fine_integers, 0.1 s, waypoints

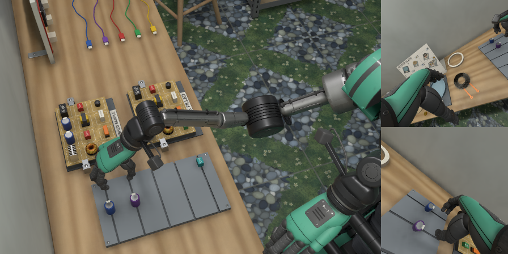R 708 -381 81, -1 0 -100, 98 -17 -1, 47, tips 15 15 125, 24 77 126, 6 78 125, -10 40 66, -21 39 60. L 491 10 278, 0 0 -100, -100 0 0, 96, tips 15 12 123, 21 -106 124, 4 -106 125, -13 -107 122, -28 -104 102. Base. Camera 832 210 1104, -29 -51 -81, -87 49 1
70751,-38088,8130,-24053,-20196,123,4719,1531,1529,12475,2382,7712,12553,609,7784,12504,-964,4046,6585,-2106,3865,5979,49062,967,27796,-22221,22204,8,9600,1507,1200,12308,2107,-10571,12422,399,-10625,12528,-1252,-10686,12156,-2814,-10444,10218,0,0,0

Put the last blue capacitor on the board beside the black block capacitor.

74711,-34673,6943,-24145,-20086,131,4707,1502,1508,12476,2378,7703,12549,605,7789,12500,-966,4050,6583,-2126,3910,5940,49057,976,27759,-22227,22214,10,9600,1507,1200,12309,2107,-10571,12422,399,-10625,12528,-1252,-10686,12156,-2814,-10444,10218,-1,8,0
